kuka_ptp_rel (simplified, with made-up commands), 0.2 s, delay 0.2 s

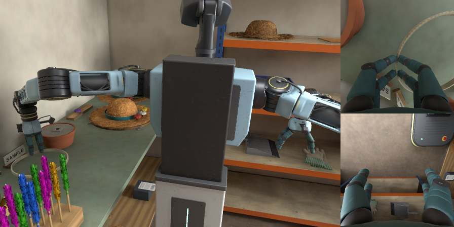R joints 114 117 -123 139 75 -91 -65, 270 -388 846, 0 0 -100, 0 100 0, 112, tips 19 -66 131, 19 66 131, -19 66 131, -19 -66 131. L joints 79 139 -106 90 98 -73 -6, 13 659 818, -7 -8 -99, -68 -73 11, 1, tips 19 8 130, 19 -10 131, -19 -9 131, -19 8 131. Torso joints 636. Base. Camera -823 -69 1386, 91 18 -37, 21 -98 3

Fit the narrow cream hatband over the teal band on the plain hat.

L: PTP_REL {A1 -2.27, A2 0.59, A3 4.89, A4 1.66, A5 1.93, A6 -3.26, A7 6.52}
L: GRIP(0.0)
